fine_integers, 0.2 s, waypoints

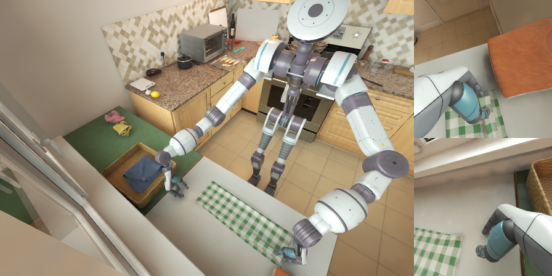R 813 -274 794, -38 67 -64, 86 0 -50, 18, tips 22 34 153, 22 90 156, 9 55 93. L 783 350 796, 24 -54 -81, 20 -79 59, 16, tips 21 -34 153, 22 -87 156, 9 -54 93. Base. Camera 1164 235 1859, -54 -45 -71, -62 79 -4
81347,-27371,79374,-17607,-14380,-1822,1805,2167,3380,15286,2175,8986,15574,864,5464,9282,78343,35041,79616,24986,3492,2267,1634,2125,-3388,15310,2209,-8686,15602,864,-5439,9292,0,0,0

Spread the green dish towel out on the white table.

81134,-28223,83775,-17645,-14383,-1797,1460,2170,3320,15282,2245,8248,15531,861,5468,9275,77424,36320,84015,24824,3526,2242,1562,2123,-3306,15338,2236,-8398,15458,860,-5442,9240,10,-23,-1
